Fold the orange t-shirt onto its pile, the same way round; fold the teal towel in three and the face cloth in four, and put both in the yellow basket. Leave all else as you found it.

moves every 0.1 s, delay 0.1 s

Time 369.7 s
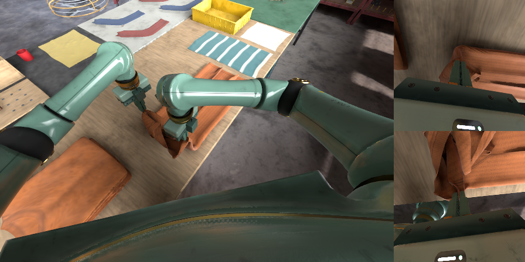C560 R492621308500600500550500587004e563575312 L448622340500600500565500576002e411577279

B505495500
B508492500
B510489500
B512487500
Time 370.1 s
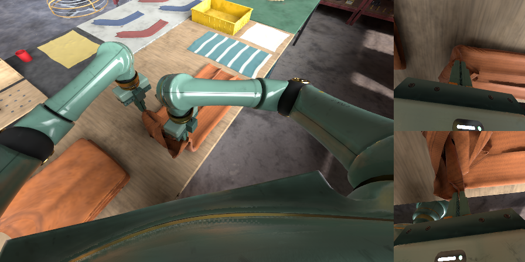C560 R492621308500600500550500587004e564575313 L448622340500600500565500576002e412577279

B514484500
B516482500
B519479500
B521477500
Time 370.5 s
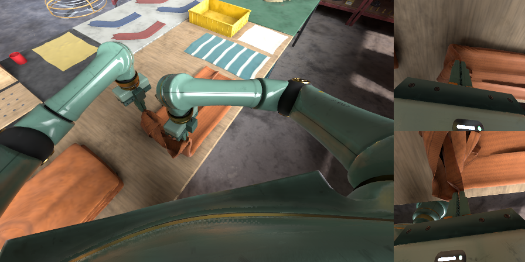C560 R492621308500600500550500587004e564575313 L448622340500600500565500576002e412577280

B522476500
B523474500
B525472500
B526471500
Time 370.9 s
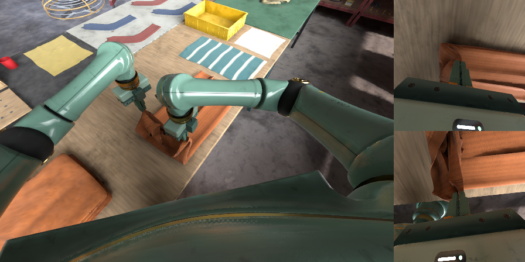C560 R492621308500600500550500587004e565575314 L448622340500600500565500576002e412577280

B527471500
B528470500
B529469500
B529468500
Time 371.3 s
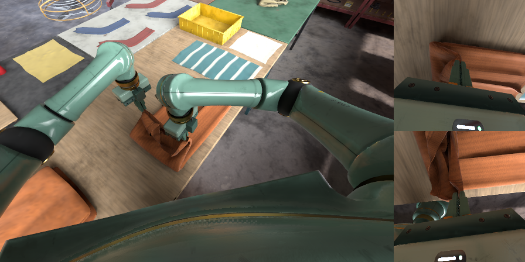C560 R492621308500600500550500587004e565575314 L448622340500600500565500576002e412577280

B528468500
B528469500
B528470500
B528470500
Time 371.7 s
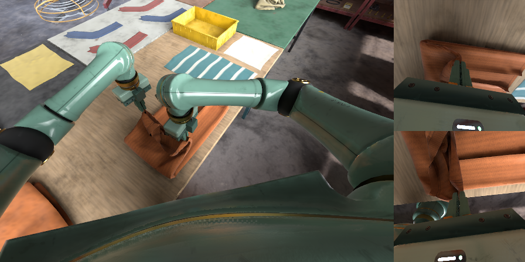C560 R492621308500600500550500587004e563575312 L448622340500600500565500576002e411577279

B527470501
B526471501
B524473500
B523475500
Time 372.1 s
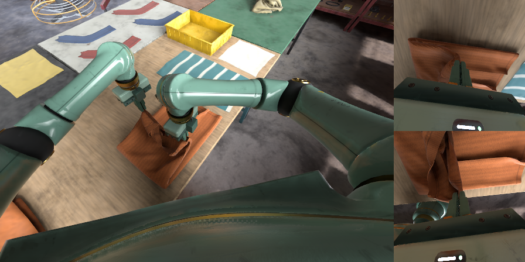C560 R492621308500600500550500587004e564575313 L448622339500600500565500576002e412577280

B521477500
B520478500
B518480500
B516483500
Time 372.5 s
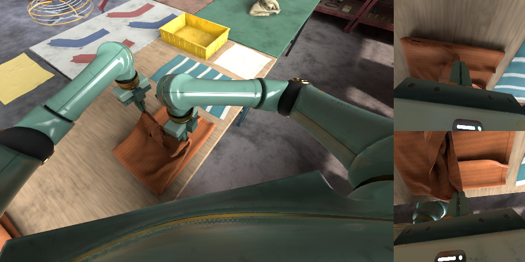C560 R492621308500600500550500587004e564575313 L448622340500600500565500576002e412577279

B513485500
B511487500
B509490500
B507493500
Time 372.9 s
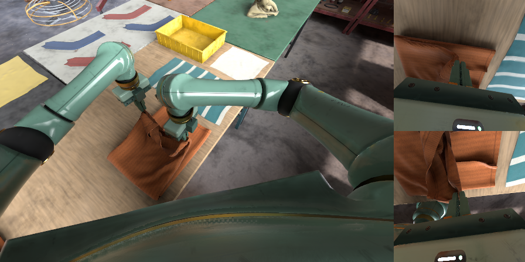C560 R492621308500600500550500587004e563575312 L448622339500600500565500576002e411577279

B504496500
hold
hold
hold
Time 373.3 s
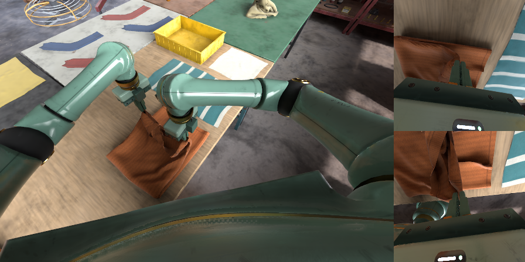C560 R492621308500600500550500587004e563575312 L448622339500600500565500576002e411577278

hold
hold
hold
hold
R500500499 L500499499 B501499500
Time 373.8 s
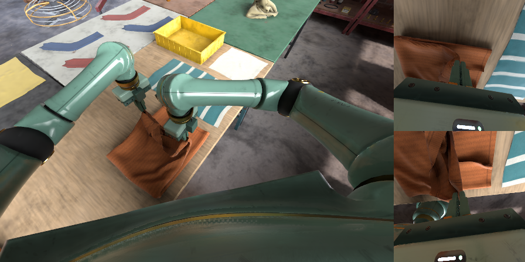C560 R492621308500600500550500587004e563575312 L448622340500600500565500576002e411577278

R499500497 L499499497 B502498500
R498500495 L498500496 B503497500
R497499494 L497500494 B505496500
R496499492 L496499492 B506495500
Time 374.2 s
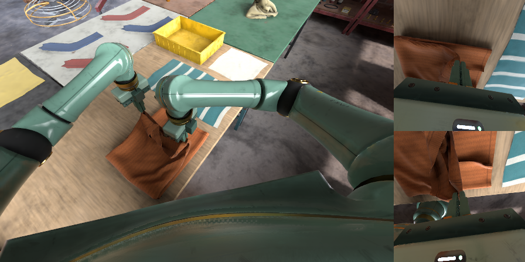C560 R491621307500600500550500587004e562575312 L447622338500600500565500576002e409577278

R495499491 L495500491 B507494500
R495500490 L495500489 B509493500
R494499488 L495499488 B510492500
R494500487 L493499488 B511491500
